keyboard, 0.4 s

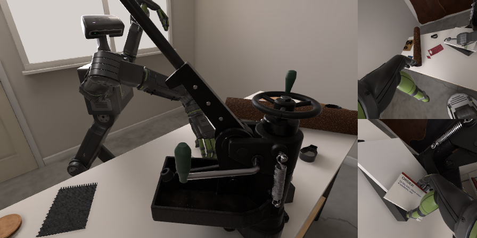R 84 440 601, -6 100 -7, 51 -3 -86, 85, tips 15 -5 124, 20 95 125, 4 95 126, -12 89 122, -28 91 108. L -118 32 978, 0 100 0, -100 0 7, 96, tips 15 12 123, 21 -106 124, 4 -106 125, -13 -107 122, -28 -104 102. Camera 555, -2 45 89, 100 4 0

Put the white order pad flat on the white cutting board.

R> d17 f5 s11 q17 x15
